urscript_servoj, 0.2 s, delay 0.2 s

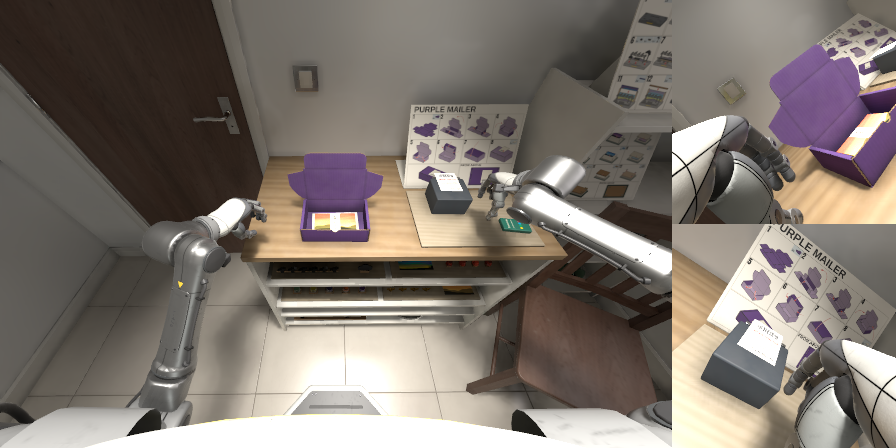R joints 24 69 -34 110 38 -60 54, 643 -446 951, 5 0 -100, 99 -13 5, 47, tips 11 7 134, 16 94 135, 7 47 80, -11 44 72. L joints 3 14 -6 133 24 -71 -4, 560 221 954, 39 -17 -91, -83 37 -42, 27, tips 15 -29 134, 25 -72 135, 7 -72 135, -11 -73 132. Torso joints 777. Base. Head 0 50. Camera 131 -1 1472, 64 0 -77, 0 -100 0
servoj([0.4208, 1.2028, -0.5944, 1.9178, 0.6706, -1.0513, 0.9499]) # right
rq_move(139) # right
set_thumb([0.011, 0.007, 0.134]) # right
set_index([0.016, 0.094, 0.135]) # right
set_middle([0.007, 0.047, 0.080]) # right
set_ring([-0.011, 0.044, 0.072]) # right
servoj([0.0453, 0.2521, -0.0999, 2.3278, 0.4181, -1.2324, -0.0613]) # left
rq_move(188) # left
set_thumb([0.015, -0.029, 0.134]) # left
set_index([0.025, -0.072, 0.135]) # left
set_middle([0.007, -0.072, 0.135]) # left
set_ring([-0.011, -0.073, 0.132]) # left
set_torso([0.777])
set_base([0.000, 0.000, 0.0000])
set_head([0.0023, 0.8708])

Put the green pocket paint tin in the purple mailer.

servoj([0.4163, 1.2976, -0.5577, 1.7206, 0.8844, -0.9257, 0.7473]) # right
set_thumb([0.012, 0.008, 0.134]) # right
set_index([0.025, -0.072, 0.136]) # left
set_ring([-0.011, -0.074, 0.132]) # left
set_base([0.000, 0.000, -0.0001])
set_head([0.0048, 0.8697])
